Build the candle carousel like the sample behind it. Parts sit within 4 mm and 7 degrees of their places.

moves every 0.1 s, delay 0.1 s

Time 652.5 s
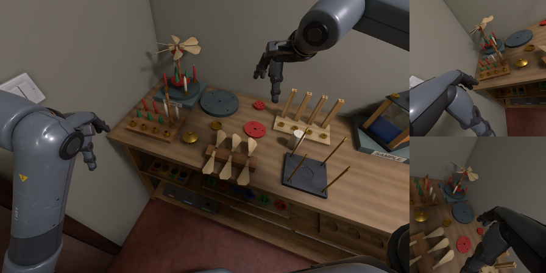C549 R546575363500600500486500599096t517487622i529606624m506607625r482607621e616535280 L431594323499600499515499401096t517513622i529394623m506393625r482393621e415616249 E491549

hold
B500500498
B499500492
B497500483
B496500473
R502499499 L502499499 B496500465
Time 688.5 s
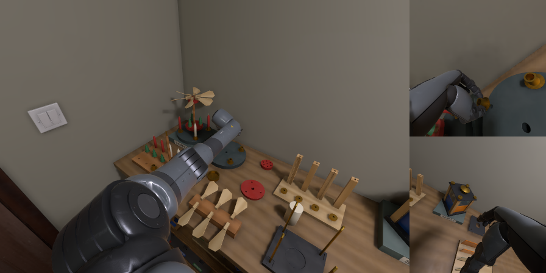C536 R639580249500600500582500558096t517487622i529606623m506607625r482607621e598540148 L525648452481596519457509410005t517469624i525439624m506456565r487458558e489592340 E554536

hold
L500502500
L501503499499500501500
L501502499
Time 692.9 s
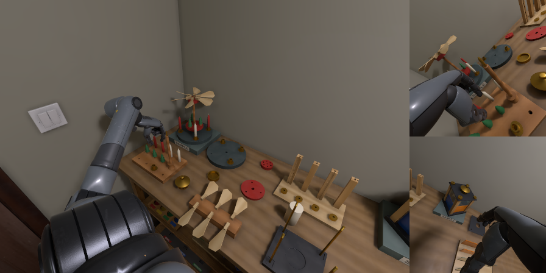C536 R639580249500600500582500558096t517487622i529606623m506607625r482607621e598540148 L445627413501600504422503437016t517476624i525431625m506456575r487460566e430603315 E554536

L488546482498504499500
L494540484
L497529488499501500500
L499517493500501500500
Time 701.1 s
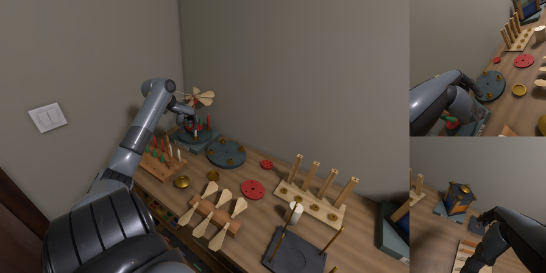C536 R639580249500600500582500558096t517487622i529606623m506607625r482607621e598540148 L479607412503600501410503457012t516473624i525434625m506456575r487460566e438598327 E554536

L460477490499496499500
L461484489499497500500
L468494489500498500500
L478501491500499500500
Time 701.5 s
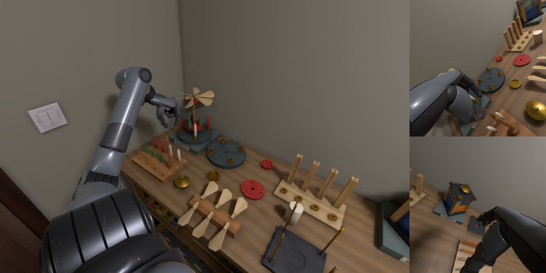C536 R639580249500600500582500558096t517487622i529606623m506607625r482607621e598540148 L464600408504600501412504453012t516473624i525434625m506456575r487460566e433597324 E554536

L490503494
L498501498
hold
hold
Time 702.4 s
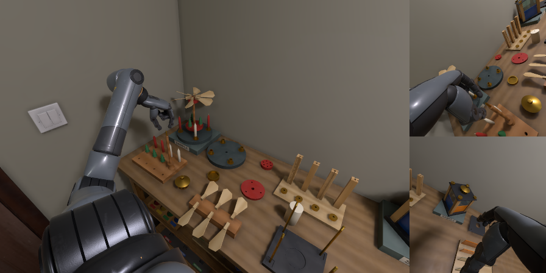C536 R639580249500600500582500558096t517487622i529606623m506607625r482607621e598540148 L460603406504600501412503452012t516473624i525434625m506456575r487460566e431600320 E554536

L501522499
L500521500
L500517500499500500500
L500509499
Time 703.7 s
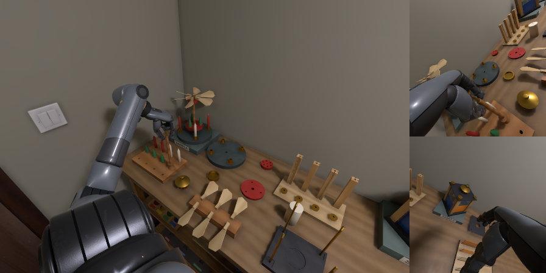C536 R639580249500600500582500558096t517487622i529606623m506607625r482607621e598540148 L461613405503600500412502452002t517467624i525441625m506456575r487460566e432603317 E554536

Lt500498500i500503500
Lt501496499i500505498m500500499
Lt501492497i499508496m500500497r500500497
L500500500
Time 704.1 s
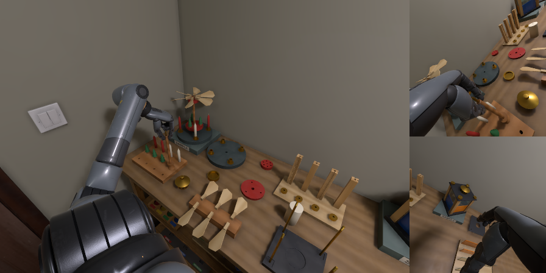C536 R639580249500600500582500558096t517487622i529606623m506607625r482607621e598540148 L461613405503600500412502452000t516466624i524443625m506456574r487460566e432603317 E554536

L500498500t501491497i499509497m500500497r500500497
L500492500m500500497r500500497
L501485499t502492498m500500497r500500497
L506480498t503492498m500500497r500500497
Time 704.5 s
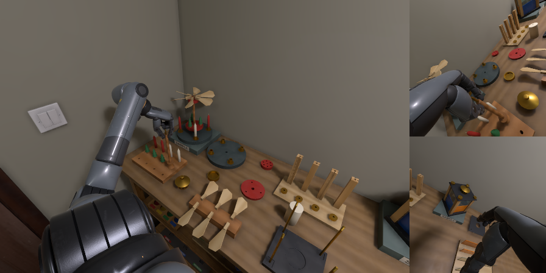C536 R639580249500600500582500558096t517487622i529606623m506607625r482607621e598540148 L461610405503600500412502452000t515466623i524444625m506456570r487460562e432602318 E554536

L514478499
L526479503500501500500m500500497r500499497
L537483508500503500500
L544490513500504500500
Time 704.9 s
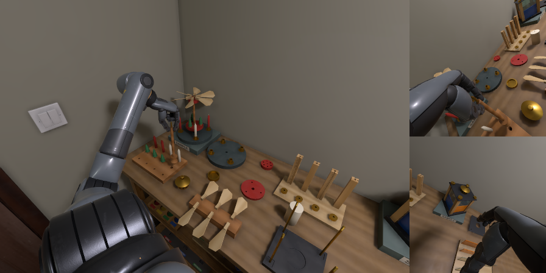C536 R639580249500600500582499558096t517487622i529606623m506607625r482607621e598540148 L471601407503600500411502454000t516466623i524444625m506456567r487459558e435598324 E554536

L548496517500504499500m500500497r500499498
L549498519500504499500
L549499520501503500500
L549500520501503500500t503492498m500499499r500499499
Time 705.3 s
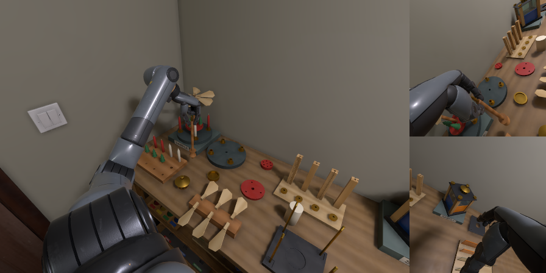C536 R639580249500600500582499558096t517487622i529606623m506607625r482607621e598540148 L493600414503600499409502459000t516466623i524444625m506456564r487458557e444593333 E554536

L549502521501504499500
L548504522501504499500
L547507523501504499500
L544510524501504499500
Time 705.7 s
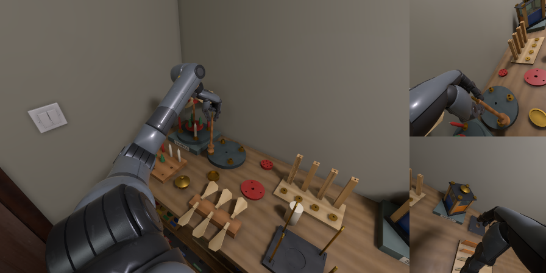C536 R639580249500600500582499558096t517487622i529606623m506607625r482607621e598540148 L514602424503600499406503465000t516466623i524444625m506455564r486457556e458586342 E554536

L540512523
L531512519501501500500
L521509514501501500500
L511505507
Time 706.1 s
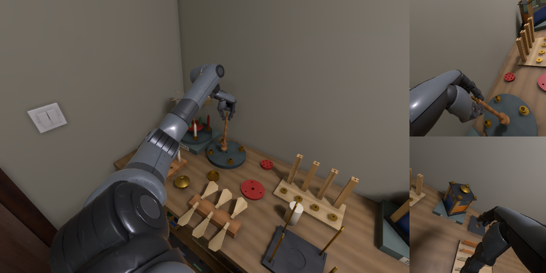C536 R639580249500600500582500558096t517487622i529606623m506607625r482607621e598540148 L527607432503600499405502468000t516466623i524444625m506455564r486457556e472580347 E554536

L503502502
hold
hold
L501502500500500499500
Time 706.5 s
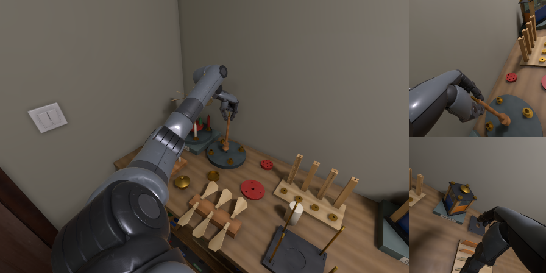C536 R639580249500600500582499558096t517487622i529606623m506607625r482607621e598540148 L528607433503600500405503468000t516466623i524444625m506455564r486457556e474579347 E554536

L501503500
L501503500499500499500
L500502500
L500502500
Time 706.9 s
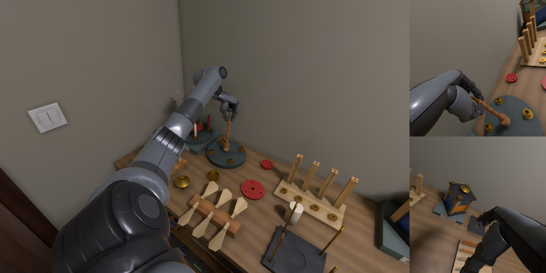C536 R639580249500600500582500558096t517487622i529606623m506607625r482607621e598540148 L529608433504600499405504468000t516466623i524444625m506455564r486457556e474580347 E554536

L500503500
L500504500
L499505500
hold
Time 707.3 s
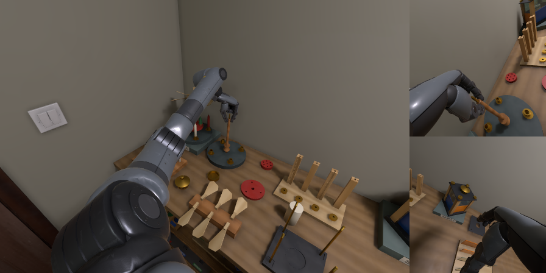C536 R639580249500600500582500558096t517487622i529606623m506607625r482607621e598540148 L528610433504600499405504468000t516466623i524444625m506455564r486457556e474580347 E554536

L500501500
hold
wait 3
L500503499t504492498
L500506499
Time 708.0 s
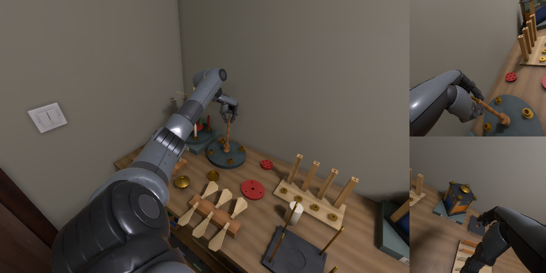C536 R639580249500600500582500558096t517487622i529606623m506607625r482607621e598540148 L529611433504600499405504468000t516466623i524444625m506455564r486457556e474580346 E554536

L500507500
L501506500
hold
hold
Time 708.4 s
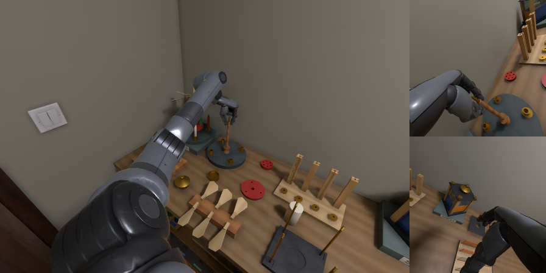C536 R639580249500600500582500558096t517487622i529606623m506607625r482607621e598540148 L529614433504600499405504468000t517466623i524444625m506455564r486457556e474581346 E554536

hold
Lt501494499i499507498
L500500500501499500500t501498499i500502499
Lt500501500i500499500
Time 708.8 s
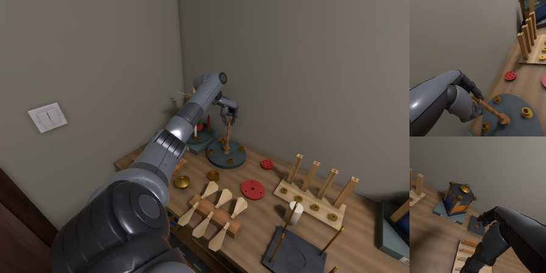C536 R639580249500600500582500558096t517487622i529606623m506607625r482607621e598540148 L529613433504600500406504467001t517467624i524443625m506455564r486457556e474582346 E554536

L500499499500500500500t500501500
L499493500t500502500i500498500
L499485500500501500500t500502500i500498500
L500481498t501506500i501493500m500500502r500501502
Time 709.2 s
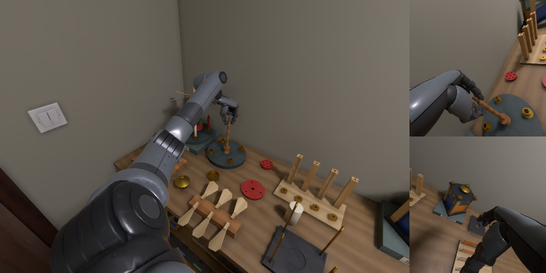C536 R639580249500600500582500558096t517487622i529606623m506607625r482607621e598540148 L529611433504600500405504468004t517469623i525441625m506455564r486457556e473581346 E554536

L500482494t500511500i501488500m500501506r500501505
L500488484499500500500t500515500i502484500m500500506r500501505
L501496473498499500500t500517500i502483500m500500506r500501505
L506510465495498499500t500518500i502483500m500500506r500501505
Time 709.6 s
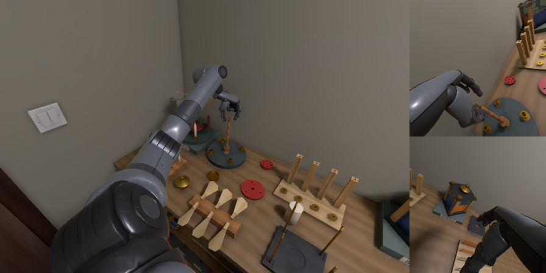C536 R639580249500600500582500558096t517487622i529606623m506607625r482607621e598540148 L529605426504600499406504467026t517483624i526425625m506456570r487458561e468585345 E554536

L511521462493497498500t500519500i502483500r500501505
L515528460492497498500t500516501i502482500
L516530461492497498500t499512500
L516532462491497498500t500506499m500500501r500500501
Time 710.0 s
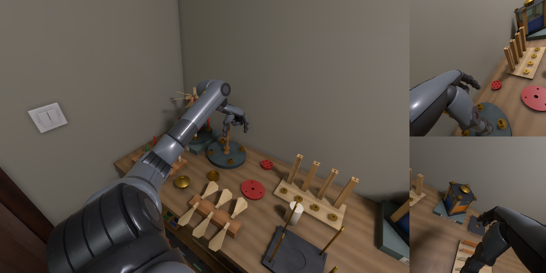C536 R639580249500600500582500558096t517487622i529606623m506607625r482607621e598540148 L535616409507599489407503462058t517504624i528403626m506456574r487459566e463598337 E554536

L516533463491497498500
L516536465491497499500
L516537467492497499500
L517539470492496498500
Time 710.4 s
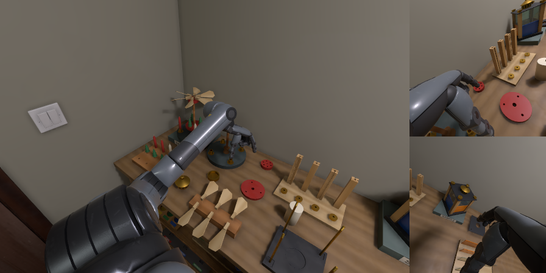C536 R639580249500600500582500558096t517487622i529606623m506607625r482607621e598540148 L542631393510597477409499458061t517506623i528402625m506456575r487459567e461608328 E554536

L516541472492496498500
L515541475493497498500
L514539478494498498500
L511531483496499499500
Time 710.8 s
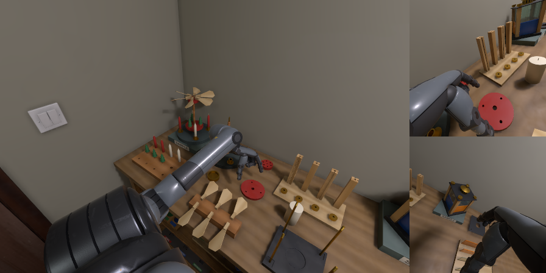C536 R639580249500600500582500558096t517487622i529606623m506607625r482607621e598540148 L549649381514593467411497454061t517506623i528402625m506456575r487459567e463615320 E554536

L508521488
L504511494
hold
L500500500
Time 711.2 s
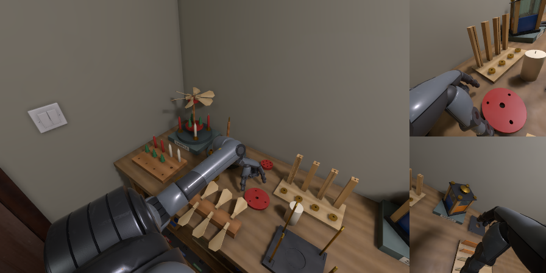C536 R639580249500600500582500558096t517487622i529606623m506607625r482607621e598540148 L551655378515593466412497453061t517506623i528402625m506456575r487459567e463617318 E554536

hold
L500499500500499500500
L502494497500495500500
L504489493500490500500e499508488
L505489491500486500500
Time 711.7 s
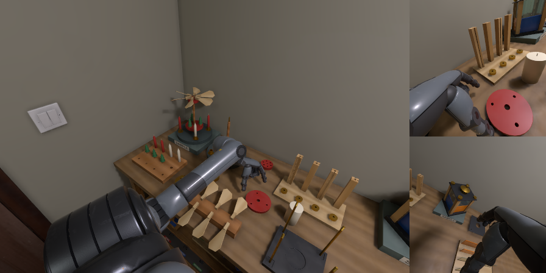C536 R639580249500600500582500558096t517487622i529606623m506607625r482607621e598540148 L552653376517593467416496447061t517506623i528402625m506456575r487459567e463619315 E554536

L504489490499483500500
L503490490499482500500
L503491490500482500500
L500496488500482500500
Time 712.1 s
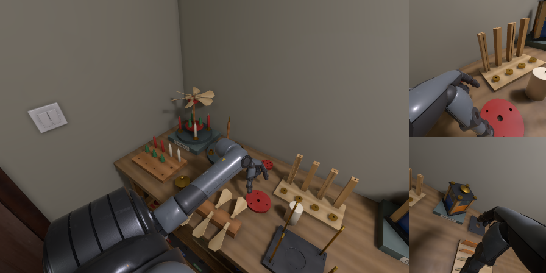C536 R639580249500600500582500558096t517487622i529606623m506607625r482607621e598540148 L554648372525593472433496426061t517506623i528402625m506456575r487459567e462623307 E554536

L497500487500482500500
L496504487500482500500
L497507487500482500500
L497510489500482500500
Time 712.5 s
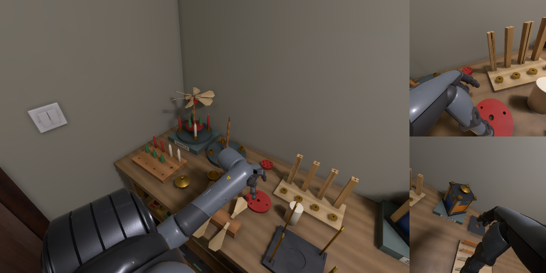C536 R639580249500600500582500558096t517487622i529606623m506607625r482607621e598540148 L552650367532593480456496410061t517506623i528402625m506456575r487459567e463627295 E554536

L498510490500482500500e501504478
L499512489500484500500e495501486
L499511489500488500500e492500492
L499508494500494500500e495500496
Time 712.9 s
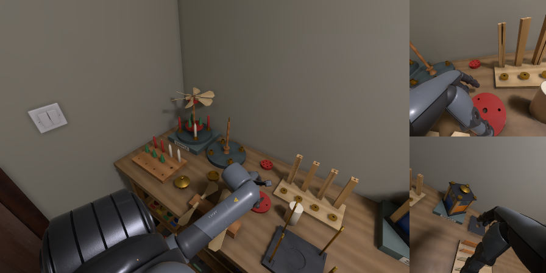C536 R639580249500600500582500558096t517487622i529606623m506607625r482607621e598540148 L552654363536593489478497403061t517506623i528402625m506456575r487459567e461629288 E554536

Le498500499
hold
hold
L499503499500500501500
L499507499
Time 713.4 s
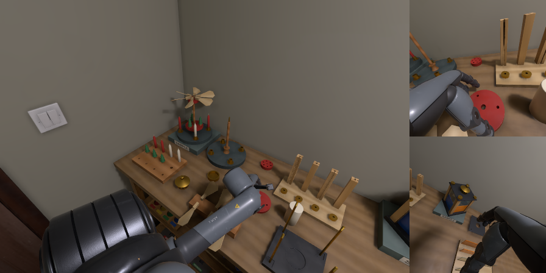C536 R639580249500600500582500558096t517487622i529606623m506607625r482607621e598540148 L552655362536593489479497402061t517506623i528402625m506456575r487459567e461629287 E554536

L500509499500500501500
L500509500
hold
L500502500
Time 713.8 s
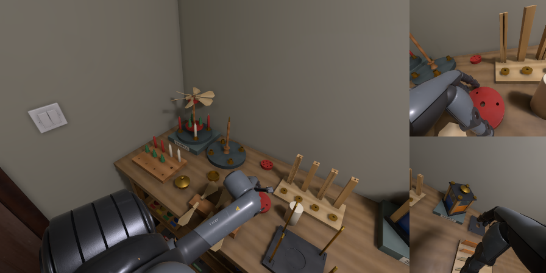C536 R639580249500600500582500558096t517487622i529606623m506607625r482607621e598540148 L552659362535593489479497402061t517507623i528402625m506456575r487459567e461629287 E554536

hold
Lt500499501
Lt500495501i500502500
Lt500498501i500507500
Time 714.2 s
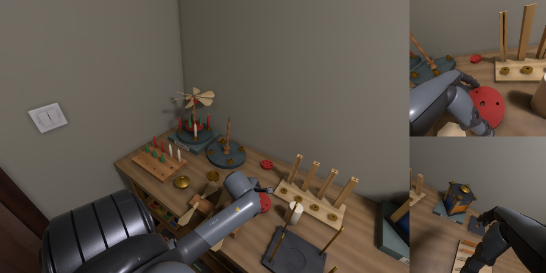C536 R639580249500600500582500558096t517487622i529606623m506607625r482607621e598540148 L552659362535593489479497402062t517507624i528401625m506456575r487459567e461629287 E554536

Lt500499500i499511500
Li499512500
Li499511500
Lt500497501i500501500
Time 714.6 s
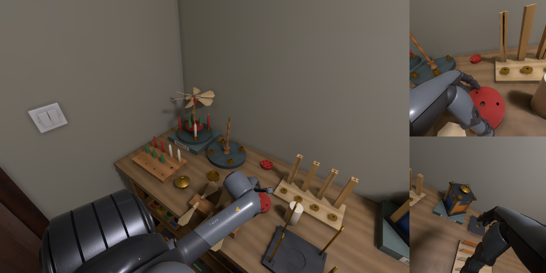C536 R639580249500600500582500558096t517487622i529606623m506607625r482607621e598540148 L552659362535593490479497402058t517508623i527410625m506456575r487459567e461629287 E554536

Lt500491502i500505501m500500498r500500499
Lt500485503i499510501m500500497r500500497
L500500500t500485502i499512500
L500492503m500500497r500500497
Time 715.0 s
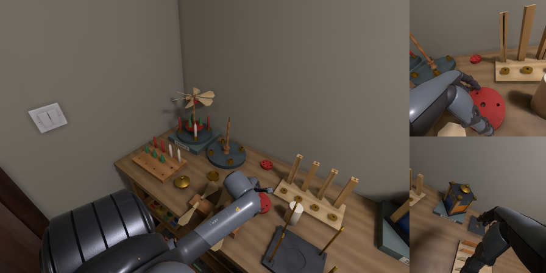C536 R639580249500600500582499558096t517487622i529606623m506607625r482607621e598540148 L552658362535593489479496402050t518501625i527412626m506456572r487459564e461629287 E554536

L501482507m500500497r500500497
L501468514500498500500m500500497
L499459520500495500500m500500497r500500497
L495457527500493500500m500500497r500500497
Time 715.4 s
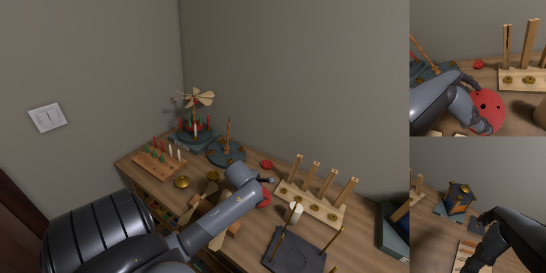C536 R639580249500600500582500558096t517487622i529606623m506607625r482607621e598540148 L552646368535593490483496402051t516502624i527413625m506456569r487459561e465628293 E554536

L492458532500492500500
L490460534500491500500m500500497r500499497e514492529
L489461535500491500500e513490529
L488461536501491500500e514488529
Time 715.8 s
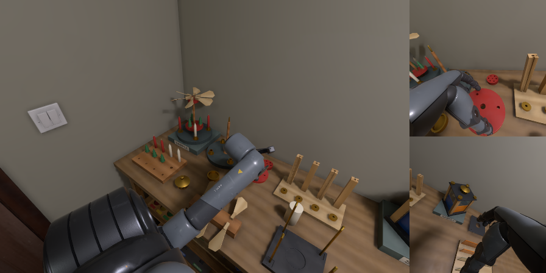C536 R639580249500600500582500558096t517487622i529606623m506607625r482607621e598540148 L548629382536593495496496400051t516502624i527413625m506456565r487459558e471625305 E554536

L487462536501490500500m500499498r500499499e514486529
L487463536500490500500
L487464536500491500500
L486465537501491499500
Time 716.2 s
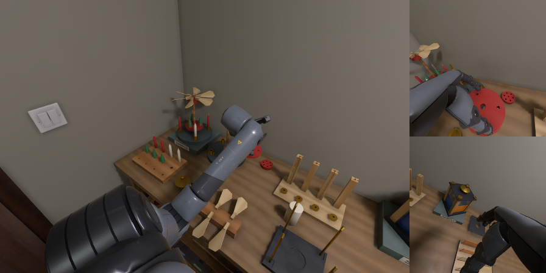C536 R639580249500600500582499558096t517487622i529606623m506607625r482607621e598540148 L542612399537593500510496401051t516502624i527413625m506455564r486458557e478618317 E554536

L484466538501491499500
L483470540500491500500
L481475542500491500500
L479483542501492500500
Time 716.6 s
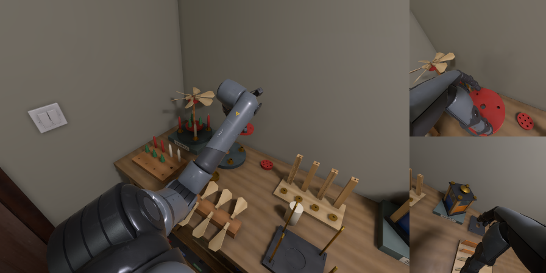C536 R639580249500600500582499558096t517487622i529606623m506607625r482607621e598540148 L535599417537593505523496403051t516502624i527413625m506455564r486458557e483607329 E554536

L478491540501493500500
L481499532
L486504521501498500500
L492504510
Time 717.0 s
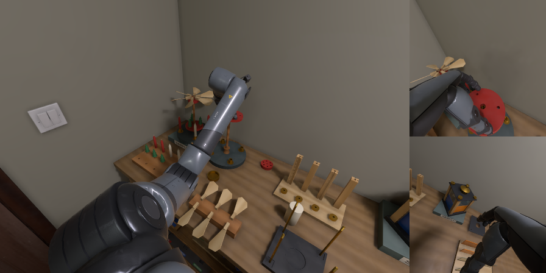C536 R639580249500600500582500558096t517487622i529606623m506607625r482607621e598540148 L527598431537593508530496405051t516502624i527413625m506455564r486458557e482601335 E554536

hold
L500500500
hold
L500500500500500499500
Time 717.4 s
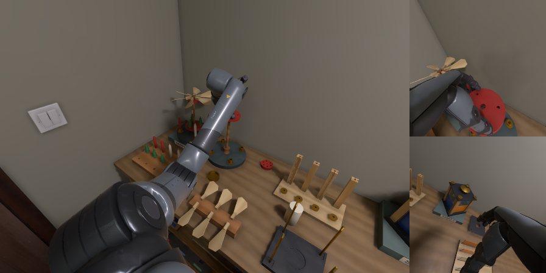C536 R639580249500600500582500558096t517487622i529606623m506607625r482607621e598540148 L526599432537593508530497405051t516502624i527413625m506455564r486458557e482601335 E554536

L499501501500500496500e496501500
L498502503500500493500
L498502503500500493500
L499503502500500495500
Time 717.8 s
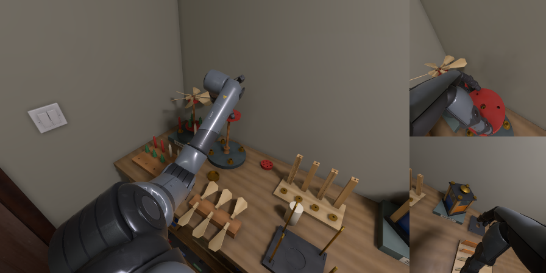C536 R639580249500600500582500558096t517487622i529606623m506607625r482607621e598540148 L526599433544589508530494405051t516502624i527413625m506455564r486458557e481602334 E554536

L500508500500500497500
L500512500
L500514500
L500513500
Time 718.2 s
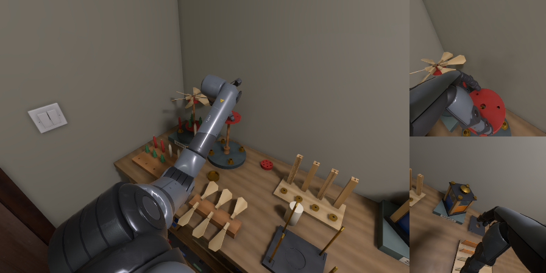C536 R639580249500600500582500558096t517487622i529606623m506607625r482607621e598540148 L526604433546588508530494405051t516502624i527413625m506455564r486458557e480604332 E554536

L500510500
L500506500
L500504499
L500504499
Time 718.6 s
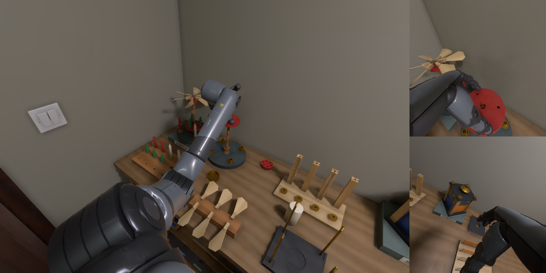C536 R639580249500600500582500558096t517487622i529606623m506607625r482607621e598540148 L526607433546588508530494405051t516502624i527413625m506455564r486458557e480606331 E554536

hold
hold
hold
L500510500
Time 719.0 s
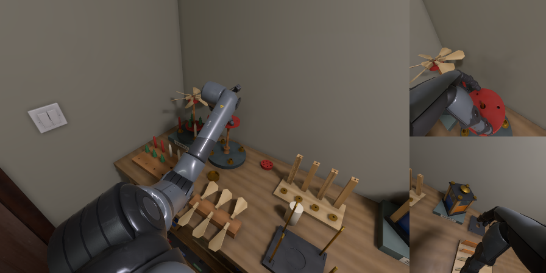C536 R639580249500600500582500558096t517487622i529606623m506607625r482607621e598540148 L526608433546588508530494405051t516502624i527413625m506455564r486458557e480606331 E554536

L500520500
L500529500
L499533500
L500535500
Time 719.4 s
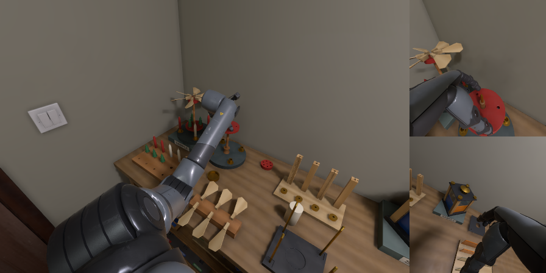C536 R639580249500600500582500558096t517487622i529606623m506607625r482607621e598540148 L526618433546588508530493405051t516502624i527413625m506455564r486458557e479608329 E554536

L500534500
L500535499
L500535499
L500532500
